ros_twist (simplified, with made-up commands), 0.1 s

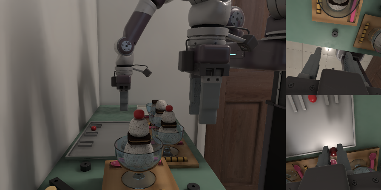R 492 -53 92, 0 0 -100, 0 -100 0, 19. L 323 332 172, 1 0 -100, 1 -100 0, 53. Base. Camera 448 701 272, -3 -98 -18, -100 3 1

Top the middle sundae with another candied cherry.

right_twist: {linear: {x: -0.188, y: 0.098, z: 0.131}, angular: {x: 0.00, y: 0.00, z: 0.00}}
right_gripper: {position: 0.017}
left_twist: {linear: {x: 0.000, y: 0.000, z: 0.000}, angular: {x: 0.00, y: 0.00, z: 0.00}}
left_gripper: {position: 0.053}
cmd_vel: {linear: {x: 0.000, y: 0.000}, angular: {z: 0.00}}
